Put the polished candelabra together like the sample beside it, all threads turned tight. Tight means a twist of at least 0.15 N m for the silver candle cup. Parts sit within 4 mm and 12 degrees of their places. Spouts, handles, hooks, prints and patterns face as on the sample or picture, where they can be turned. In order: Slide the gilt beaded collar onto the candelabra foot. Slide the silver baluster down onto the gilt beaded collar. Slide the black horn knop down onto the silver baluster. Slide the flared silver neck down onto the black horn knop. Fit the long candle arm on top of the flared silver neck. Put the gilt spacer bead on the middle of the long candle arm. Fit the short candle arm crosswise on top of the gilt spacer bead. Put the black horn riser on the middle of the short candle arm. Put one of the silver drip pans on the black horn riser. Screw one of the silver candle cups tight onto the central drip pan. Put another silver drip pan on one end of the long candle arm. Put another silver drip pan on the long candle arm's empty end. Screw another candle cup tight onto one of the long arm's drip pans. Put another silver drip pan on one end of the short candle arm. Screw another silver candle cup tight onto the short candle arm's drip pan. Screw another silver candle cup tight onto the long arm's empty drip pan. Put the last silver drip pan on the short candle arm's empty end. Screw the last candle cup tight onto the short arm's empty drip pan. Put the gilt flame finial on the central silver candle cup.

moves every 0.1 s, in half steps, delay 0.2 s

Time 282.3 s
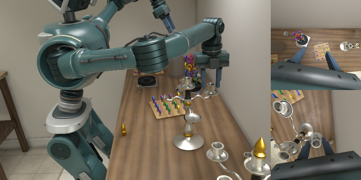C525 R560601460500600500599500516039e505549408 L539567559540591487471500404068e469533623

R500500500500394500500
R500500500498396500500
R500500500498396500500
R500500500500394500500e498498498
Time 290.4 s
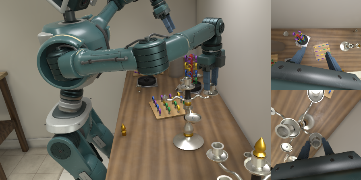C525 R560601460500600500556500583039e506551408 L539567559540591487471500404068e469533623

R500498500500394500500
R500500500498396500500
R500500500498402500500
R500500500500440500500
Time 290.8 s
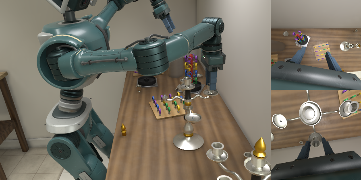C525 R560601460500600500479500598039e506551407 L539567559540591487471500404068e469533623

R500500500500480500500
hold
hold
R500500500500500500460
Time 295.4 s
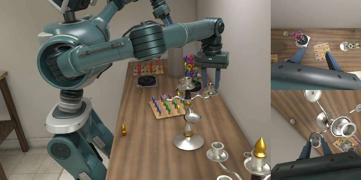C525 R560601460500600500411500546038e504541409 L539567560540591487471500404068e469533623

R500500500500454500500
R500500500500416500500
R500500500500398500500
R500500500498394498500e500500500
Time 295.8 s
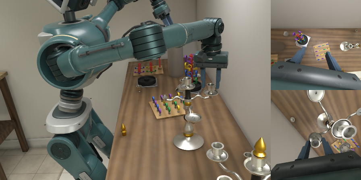C525 R560601460500600500403500523038e504542408 L539567560540591487471500404068e469533623

R500500500498394498500
R500498502500394500500
R502500500500394500500
R500500498500394498500
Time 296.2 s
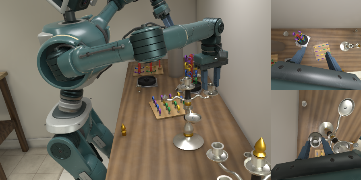C525 R560601460500600500416500446038e505543408 L539567560540591487471500404068e469533623

R500500500500394498500
R500500500498394500500
R500500500498396500500
R500500500500394500500
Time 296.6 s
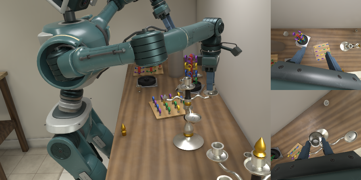C525 R560601460500600500481500402038e505546408 L539567559540591487471500404068e469533623

R500500500500394498500
R500500500500394498500e500498500
R500500500498394500500
R500500500498396500500
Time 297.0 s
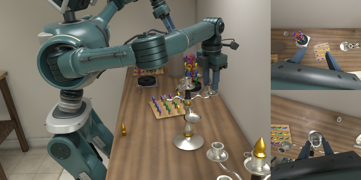C525 R560601460500600500558500419038e505547408 L539567559540591487471500404068e469533623

R500500500500394500500
R500500500500394500500
R500500500500396498500
R500500500500394498500
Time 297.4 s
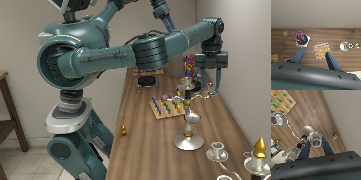C525 R560601460500600500599500486038e505549408 L539567560540591487471500404068e469533623

R500500500500394500500
R500500500498394500500
R500500500498394500500
R500500500500396500500e500498500
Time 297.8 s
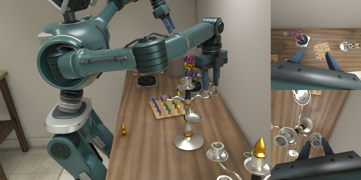C525 R560601460500600500579500562038e505550407 L539567559540591487471500404068e469533623

R502500500500394498500
R500500500500394498500
R500500500498394500500
R500500500498402500500
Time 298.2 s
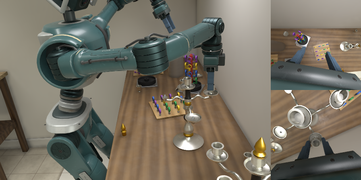C525 R560601460500600500509500600038e505551407 L539567559540591487471500404068e469533623

R500500502500440500500
R500500500500478500500
hold
hold
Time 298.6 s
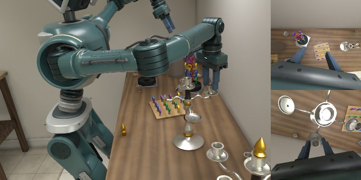C525 R560601460500600500454500589038e506552407 L539567560540591487471500404068e469533623

R500500500500502500461
hold
hold
hold
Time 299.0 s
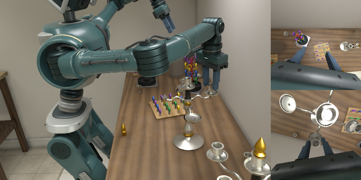C525 R560601459500600500454500589030e506552407 L539567560540591487471500404068e469533623

hold
hold
R498500502500506500500
R498500502500542500500
R498500502500582500500
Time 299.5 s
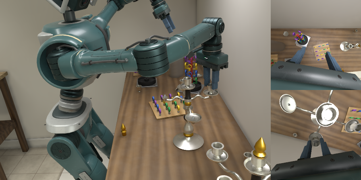C525 R560601459500600500455500589028e506552407 L539567559540591488471500404068e469533623

R498500502502600500500
R498500500502604500500e498490498
R498500500502604502500
R498500500502602502500
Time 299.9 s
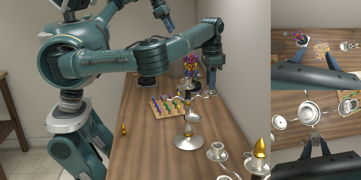C525 R560601460500600500523500597028e506550407 L539567560540591487471500404068e469533623

R498500500502604500500
R498500500502604500500
R498500500502604500500
R498500500502604500500
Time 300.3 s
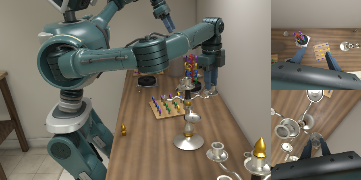C525 R560601460500600499585500553028e506550408 L539567560540591487471500404068e469533623

R498500500502604500500
R498500500502602500500e498488500
R498500500502602500500
R498500498502604500500
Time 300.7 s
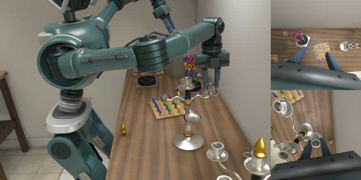C525 R560601460500600500598500478028e505548408 L539567559540591487471500404068e469533623

R496500498502604500500
R496500500500604502500
R496500500500602502500
R496500500502604502500
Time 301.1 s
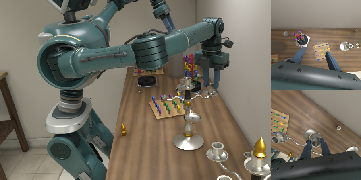C525 R560601460501600500554499416028e505547408 L539567560540591487471500404068e469533623

R496500500502604502500
R496500500502602502500
R496500500502602502500e498490500
R496500500504596502500
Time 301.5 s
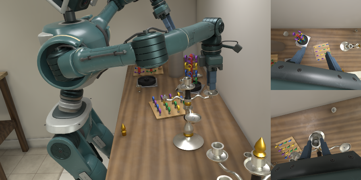C525 R560601460501600499479499402028e505546408 L539567560540591487471500404068e469533623

R496500500504560502500
R496500502502522500500
hold
hold
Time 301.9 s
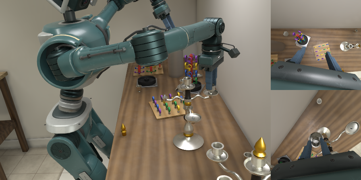C525 R560601459500600499437500422028e505545408 L539567560540591487471500404068e469533623

R496500500502530500500
R496500500502558502500
R496500502502568502500
R496500502502566500500
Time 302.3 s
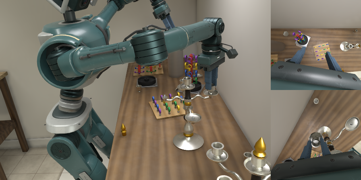C525 R560601459500600500422500437028e505544408 L539567560540591487471500404068e469533623

R496500500500542500500
R498500500
hold
hold
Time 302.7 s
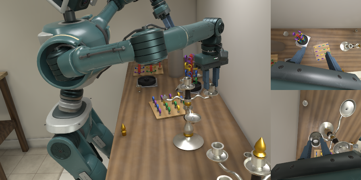C525 R560601460500600500407500462028e505544408 L539567560540591487471500404068e469533623

R498500500500504502516
hold
hold
hold
hold
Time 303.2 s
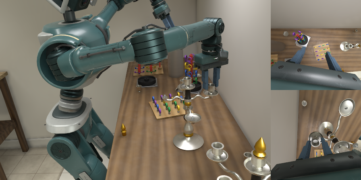C525 R560601460500600500407500464043e505544408 L539567560540591487471500404068e469533623

hold
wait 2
R506474492500500498508
R513450479498498498500
R526456458494490496500
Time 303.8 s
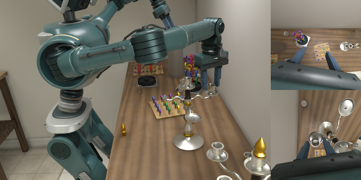C525 R560599459500600500407500464048e504543408 L539567560540591487471500404068e469533623

R541480440490482495500
R550512425486476493500
R550542425483474491500e500512494
R544568433483474491500
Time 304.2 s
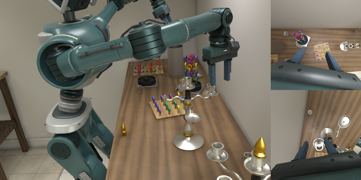C525 R568595447504600493412500453052e504541408 L539567560540591487471500404068e469533623

R537582444485472489500
R531592454485472487500
R528594462485472487500
R526596466487474487500
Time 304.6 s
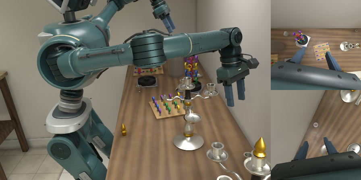C525 R577612434514598483424500435052e504548405 L539567559540591487471500404068e469533623

R526594466489474487500
R524592469489474487500
R522584471489476487500
R519564479493482488500
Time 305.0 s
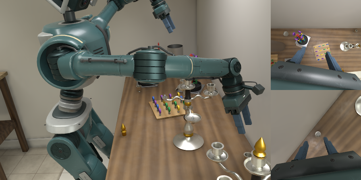C525 R582633426528594478439500421052e504559404 L539567559540591487471500404068e469533623

R513542485496488492500
R506522492498494496500
R502506498500498498500
hold
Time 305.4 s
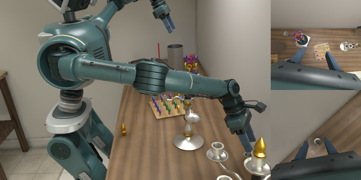C525 R585644422535591478447500415052e504564403 L539567559540591487471500404068e469533623

hold
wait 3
R498522500
R496544500e505518510
R496546500e505516512
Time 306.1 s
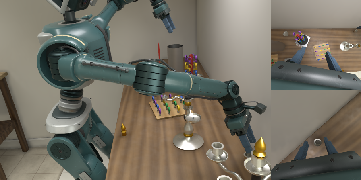C525 R586644422536591478447500415052e504565403 L539567560540591487471500404068e469533623

R500532500
R498526500
R500520500
R500510500
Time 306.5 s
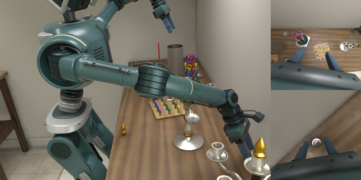C525 R585653422536591478447500415052e505569406 L539567560540591487471500404068e469533623

hold
R500500500
hold
R500500500500500500460
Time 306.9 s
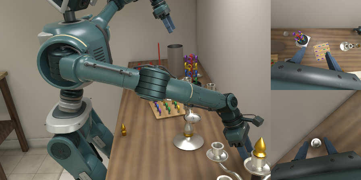C525 R585655422536591478447500415052e505570406 L539567560540591487471500404068e469533623

R500500500500500500460
R500500500500500500460
R500500500500500500460
R500500500500500500466
hold
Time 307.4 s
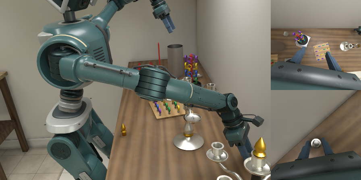C525 R585655422536591478447500415030e505570406 L539567560540591487471500404068e469533623

hold
hold
R496472500
R492444502
R486432503
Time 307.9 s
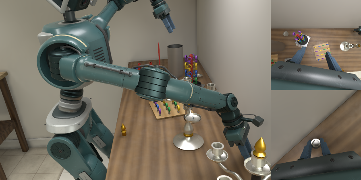C525 R585653422536591478447500415028e505568405 L539567559540591487471500404068e469533623

R476434503
R468426506
R462418508
R456412509
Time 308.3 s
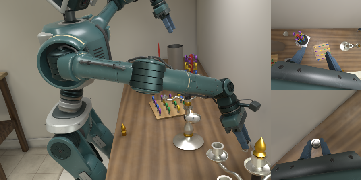C525 R580637423536591478447500415028e501559398 L539567559540591487471500404068e469533623

R454408509e468444470
R452408509
R448412509
R441416511
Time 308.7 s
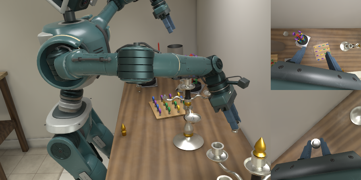C525 R570617425536591478447500415028e494547391 L539567560540591487471500404068e469533623

R431428514
R417448517
R405470520
R405490520e465490476
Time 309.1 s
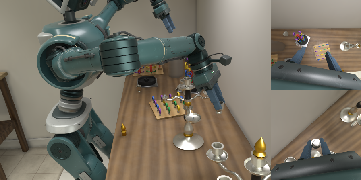C525 R555601428536590478447500415028e485541384 L539567560540591487471500404068e469533623

R411506519e471494480
R431514516e483500489
R454514509
R476508503
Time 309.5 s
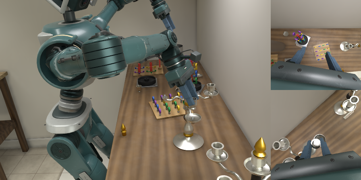C525 R536601432537590478447501415028e479540380 L539567559540591487471500404068e469533623

hold
hold
hold
hold
hold
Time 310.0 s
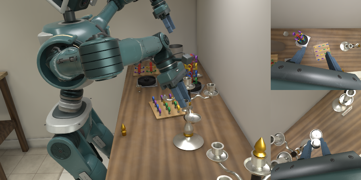C525 R533602432536591478447500415028e478540379 L539567560540591487471500404068e469533623

hold
R519508487
R535516476
R531520478
R517520487
R506518496
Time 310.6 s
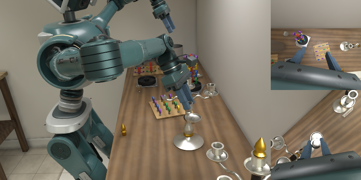C525 R538604429536591478447500415028e478542379 L539567559540591487471500404068e469533623

R500516500
hold
hold
R500510500
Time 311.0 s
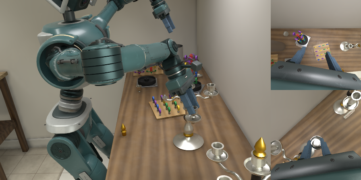C525 R539606428537590477447500415028e478543379 L539567560541591487471500404068e469533623

R500506500
R500504500
hold
hold
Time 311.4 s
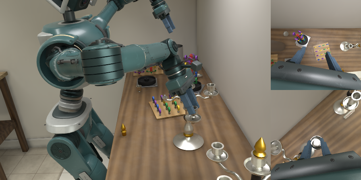C525 R539606428536590478447500415028e478543379 L539567560540591487471500404068e469533623

R498504498
R496504496
hold
hold
hold
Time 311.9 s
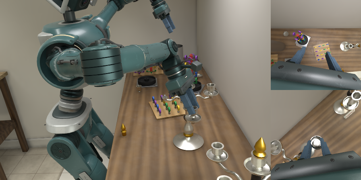C525 R539606428537590478447501415028e478543378 L539567560540591487471500404068e469533623

R500504504
R502504506
R502504506
hold
hold
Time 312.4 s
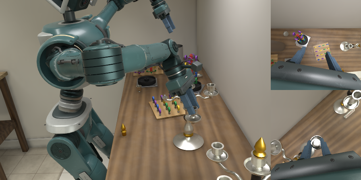C525 R539607428536591478447500415028e479543379 L539567559540591487471500404068e469533623

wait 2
R502504502
R502508502
R502508502
hold
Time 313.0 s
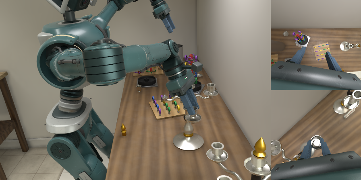C525 R539608428536590477447500415029e479544379 L539567559540591488471500404068e469533623

hold
R500504502502500500510
hold
R500504502
hold
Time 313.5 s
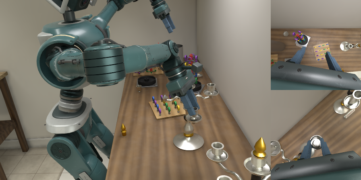C525 R539608428536591478447500415035e479544379 L539567559540591488471500404068e469533623

hold
hold
R500500500502500506500
R498500500509500516500
R498500502515500523500
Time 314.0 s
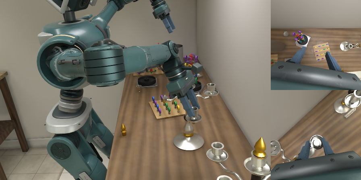C525 R539608429535591478447500415039e479544379 L539567560540591487471500404068e469533623

R498500502518500529500
R496498502518500531500
R496498502518500529500e508496508
R498498502515500523500
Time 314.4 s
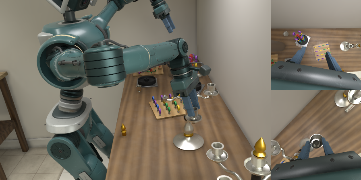C525 R539608429517598489447500415039e480544379 L539567559540591487471500404068e469533623

R500498502511500517500
R498498500505476512500
R500500500500436504500
R500500500500410500500
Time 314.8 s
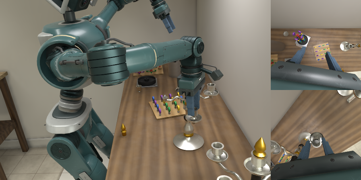C525 R538608429501600500449500414039e482544381 L539567559540591487471500404068e469533623

R500500500500402498500
R500500500500400498500e498500498
R500500500500400500500
R500500500500400500500
